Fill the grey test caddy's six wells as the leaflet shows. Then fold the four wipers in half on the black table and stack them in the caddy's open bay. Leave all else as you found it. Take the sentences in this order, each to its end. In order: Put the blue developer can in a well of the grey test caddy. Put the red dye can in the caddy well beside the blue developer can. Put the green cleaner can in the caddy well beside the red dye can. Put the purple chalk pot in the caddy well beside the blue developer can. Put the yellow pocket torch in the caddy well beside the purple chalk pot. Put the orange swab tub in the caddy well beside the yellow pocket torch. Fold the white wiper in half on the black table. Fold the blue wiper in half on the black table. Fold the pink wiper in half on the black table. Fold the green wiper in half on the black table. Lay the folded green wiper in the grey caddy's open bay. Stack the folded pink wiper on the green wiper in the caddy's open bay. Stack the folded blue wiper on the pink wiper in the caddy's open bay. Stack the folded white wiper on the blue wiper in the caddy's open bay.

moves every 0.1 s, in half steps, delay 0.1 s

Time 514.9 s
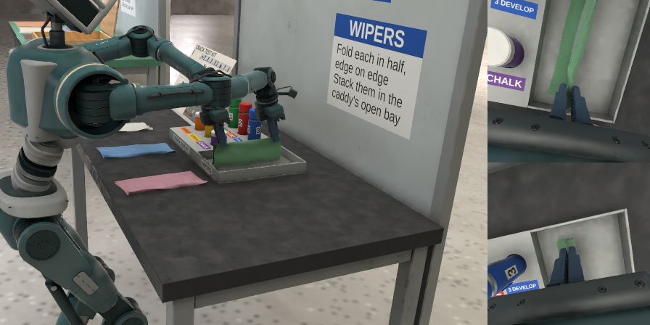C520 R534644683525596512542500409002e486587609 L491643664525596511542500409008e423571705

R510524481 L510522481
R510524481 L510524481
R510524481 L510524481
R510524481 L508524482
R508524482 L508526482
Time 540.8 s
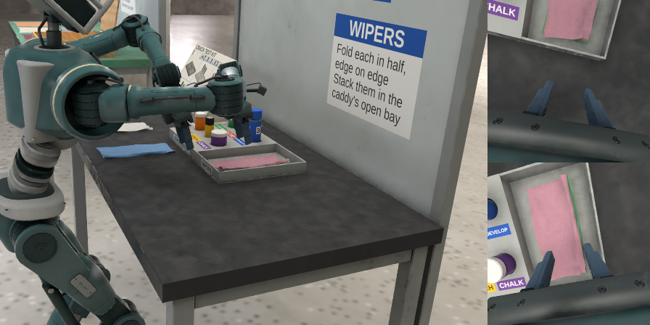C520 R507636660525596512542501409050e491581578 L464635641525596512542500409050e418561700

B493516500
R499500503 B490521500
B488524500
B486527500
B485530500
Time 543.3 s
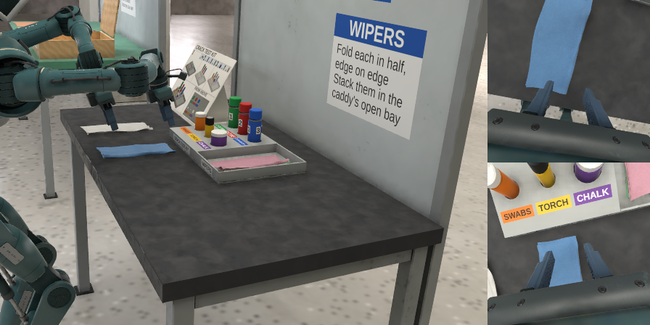C520 R446635697525596512542500409050e430581615 L403635678525596512542500409050e358561737

hold
R499506498500500500492 L500506500500500500492
R501514497 L500514500
R500526496500502500500 L499526498500502500500
R500534496500504500500 L499534498500504500500
R500540496500504500500 L497538497500504500500
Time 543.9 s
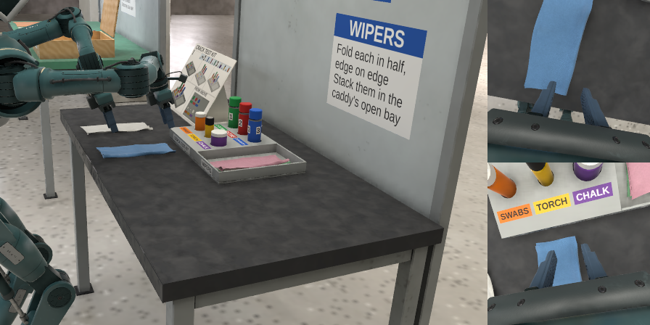C520 R446639696525596511541500409042e430583615 L403639678525596511541500409042e359563736

R501542493500504500500 L497540499500504500500
R501544493500504500500 L497542499
R501542493500504500500 L499544498500504500500
R500542496 L498544496
R500542496500502500500 L497542499500502500500
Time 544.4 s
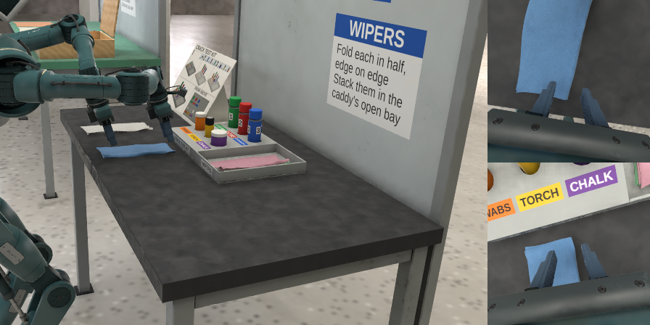C520 R446651694525596510538500407042e430588614 L402650677526596510537500407042e361570735

R501542497 L500538500
R500536500 L500536500
R500528500 L500528500
R500518500 L500518500
R500508500 L500508500
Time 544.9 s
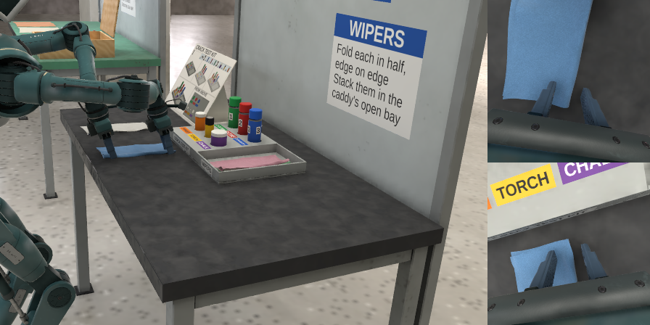C520 R446660694525596510537500407042e430592615 L402659677526596510537500407042e362574735

hold
hold
hold
R500502500500500500496 L500502500500500500496
R499502503 L498502501
R500502504500500500495 L499502503500500500492
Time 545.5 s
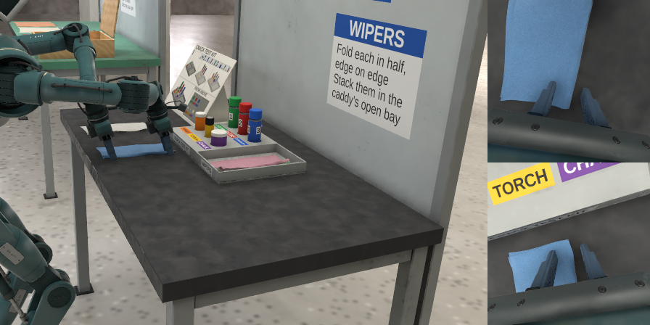C520 R446661694525596511537500407038e430592615 L402660677526596511537500407038e363574734

R498502505 L498502505
R498502505500500500496 L498502505498500501496
R498502505 L498502505
R500502504500500500496 L500502504500500500496
R500502504 L499502507
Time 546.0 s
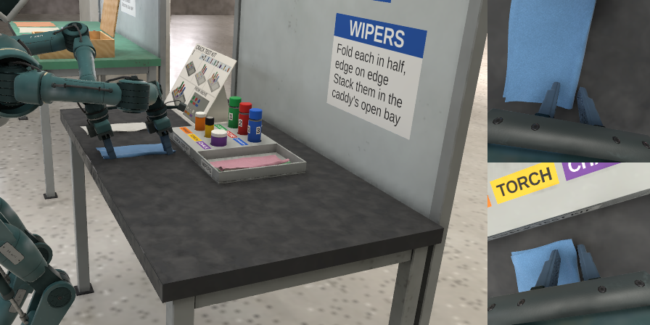C520 R445661695525596511537501407026e430592616 L401660678526596510537500407026e362574736

R500502504498500501496 L499502507500500500495
R498502505
R498502505500500500496 L500504504500500500497
R498502505 L499504507
R498502505500500500496 L499502507500500500495
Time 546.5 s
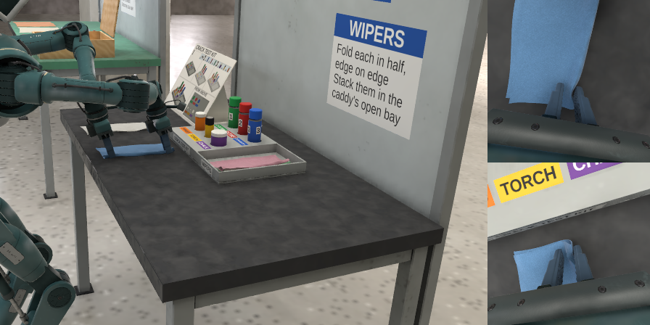C520 R445661696525596510537500407018e430592617 L401660679526596510537500407018e362574737

R499502507 L499502507
R499502507500500500493 L499504507500500500493
R497502508500500500493 L497502510500500500493
R497502508 L497502508
R499502507
